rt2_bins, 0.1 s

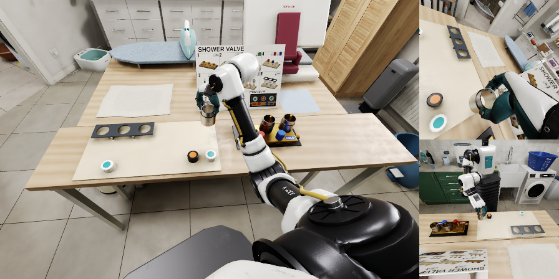R 518 -287 185, 0 0 -100, 96 27 0, 45, tips 15 17 124, 24 77 125, 7 78 125, -10 43 55, -22 42 51. Base. Camera 81 -42 630, 54 -32 -78, -48 -88 2

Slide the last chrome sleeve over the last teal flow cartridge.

0 125 115 128 128 127 113 175 128 128 128 128 128 128 128 128 128 128 128 128 128 128 128 128 128 128
